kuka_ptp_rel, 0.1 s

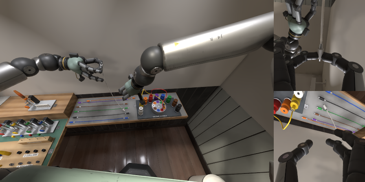R joints 121 13 -108 117 -54 -7 67, 503 80 1112, 41 32 -85, -61 79 0, 30, tips 0 -25 145, 23 41 146, 0 23 147, -23 41 147. L joints 97 81 -96 109 -12 53 -8, 525 211 1265, 16 -98 -13, 99 16 0, 4, tips 0 13 128, 23 -78 145, 0 -9 130, -23 -78 145. Torso joints 786. Base. Camera 134 10 1513, 69 6 -72, 8 -100 0

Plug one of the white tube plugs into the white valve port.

R: PTP_REL {A1 -0.99, A2 -3.19, A3 0.11, A4 -1.89, A5 -0.15, A6 -0.67, A7 0.52}
R: GRIP(30.2)
L: PTP_REL {A1 -1.18, A2 0.86, A3 0.63, A4 -0.49, A5 3.65, A6 1.47, A7 2.27}
L: GRIP(0.0)
